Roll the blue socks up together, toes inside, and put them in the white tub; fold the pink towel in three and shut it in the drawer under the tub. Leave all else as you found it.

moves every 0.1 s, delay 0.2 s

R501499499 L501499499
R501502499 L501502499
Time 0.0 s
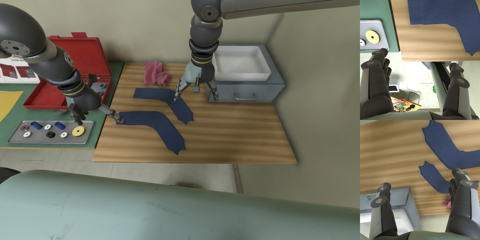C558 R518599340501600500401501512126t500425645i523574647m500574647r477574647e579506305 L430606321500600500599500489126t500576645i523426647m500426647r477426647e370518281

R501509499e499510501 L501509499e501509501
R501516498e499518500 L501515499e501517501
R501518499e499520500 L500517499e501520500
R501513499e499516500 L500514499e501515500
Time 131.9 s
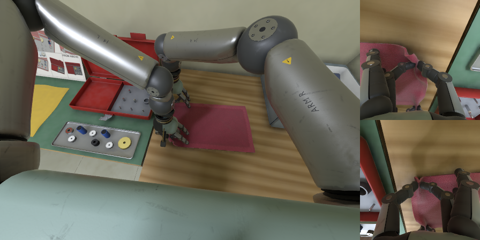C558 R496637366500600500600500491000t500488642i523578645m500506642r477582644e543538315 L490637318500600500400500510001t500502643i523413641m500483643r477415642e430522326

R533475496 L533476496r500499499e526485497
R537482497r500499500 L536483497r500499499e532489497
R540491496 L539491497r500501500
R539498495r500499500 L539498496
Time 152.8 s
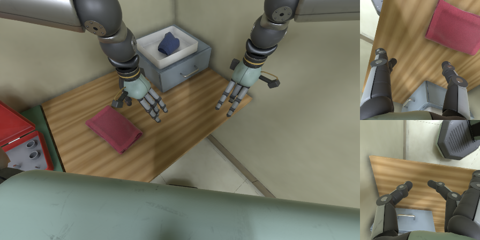C558 R556601341500600499437500423032t500474645i523602630m500524646r477600632e606506292 L468601329500600500409500541111t500565648i523424647m500436649r477419644e400505307

Li500495497
Rt500496501i500498501m500504501r500502498
Rt500482504i500491507m500518504r500494504
Rt500467504i500481513m500533504r500483511
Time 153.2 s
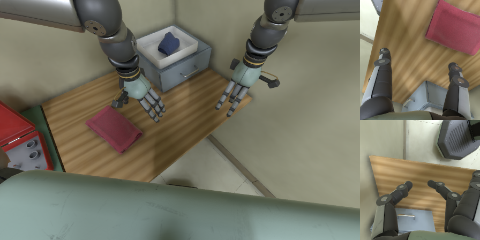C558 R556601341500600499437500423032t500474645i523602630m500524646r477600632e606506292 L468601329500600500409500541126t500575645i523428649m500426647r477426646e400505307

Rt500456499i500476514m500537500r500483510
Rt500466497i500480511m500533496r500484508
Rr500492503
Rt500489496r500497499
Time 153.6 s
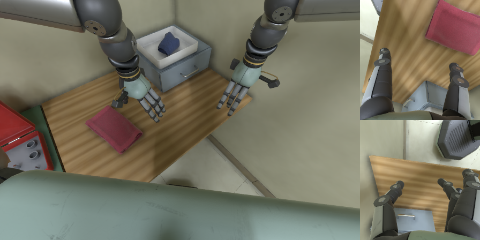C558 R556601341500600499437500423101t500441649i523582643m500559650r477580645e606506292 L468601329500600500409500541126t500576645i523428649m500426647r477426646e400505307

Rt500494498m500504499r500502498
Rt500497498i500499500m500500499r500501497 Lt500499500i500499498m500501500r500502501
R497500504502496500500t500502499i500496500m500496500r500498498 L498502497500501501500t500496500i500503498m500504500r500505501
R492502512504491500500t500507500i500492500m500492500r500494499 L495505495501502501500t500492500i500505497m500507500r500508500
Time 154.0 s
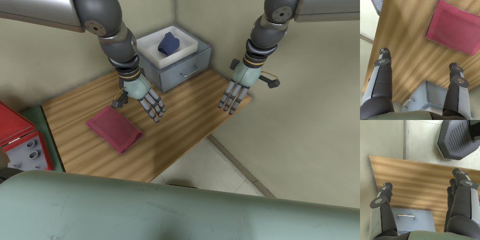C558 R556601341500600499437500423126t500427646i523574647m500573647r477572648e606506292 L468601329500600500409500541126t500576645i523428649m500426647r477426646e400505307

R490504516506489500500t500509500i500490500m500490500r500491500 L493508495501502501500t500490500i500508497m500509500r500510500
R489504517506488500500t500510500i500490500m500490500r500490500 L493508494501502501500t500490499i500505497m500510499r500510499
R489503517506488500500t500509500i500490500m500490500r500490500 L493508494501502501500t500491500i500506499m500511500r500511500
R490503517506488500500t500507500i500490500m500490500r500489500 L493508494501502501500t500493500i500508500m500511500r500511500
